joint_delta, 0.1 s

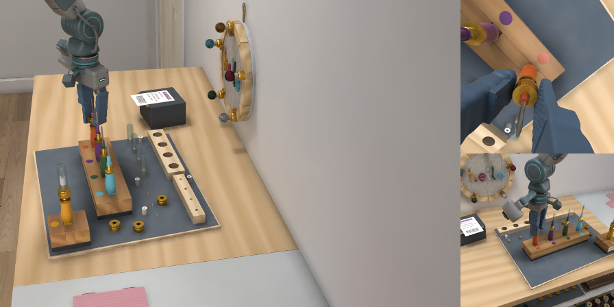R joints -42 39 105 0 35 -3, 431 361 132, 0 0 -100, -70 71 0, 24. Torso joints 249. Base. Camera 625 -1000 822, 11 86 -51, 99 -10 4

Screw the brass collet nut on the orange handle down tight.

R500504493494500788476 B500500500
